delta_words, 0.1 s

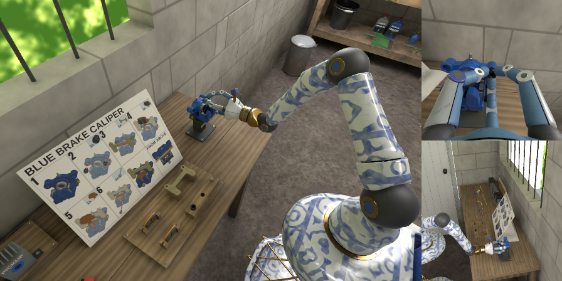R 26 643 759, -85 7 52, 50 42 76, 12, tips 0 -14 145, 13 7 145, -12 6 145. Base. Camera 786, 4 76 65, 100 -5 0

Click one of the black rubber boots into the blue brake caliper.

R left 2 up 1 tipaway 0 close 12t500499500i501500500m499500500 B500500500
